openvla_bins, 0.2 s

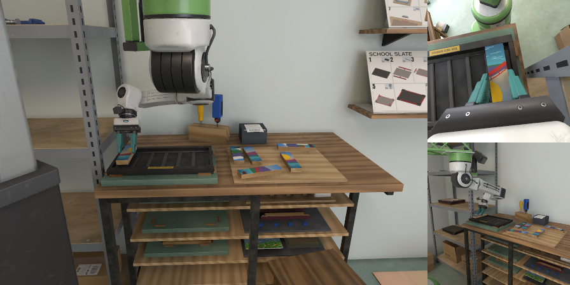R -332 29 1140, 3 98 -22, -100 2 -4, 41. Base. Camera 1335, 0 -94 -34

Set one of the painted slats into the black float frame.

128 134 130 128 128 128 83 128 128 128
